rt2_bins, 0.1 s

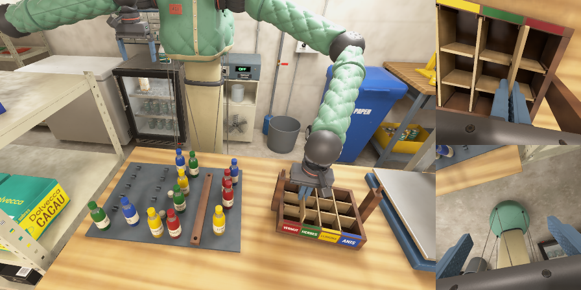R 487 -95 398, 0 0 -100, 0 -100 0, 110. L 810 547 93, -4 0 -100, -8 -100 0, 3. Base. Camera 1276 359 643, -77 -14 -62, -18 98 -1

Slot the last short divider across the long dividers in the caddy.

0 128 128 128 128 128 128 0 127 128 120 128 127 128 255 128 128 128
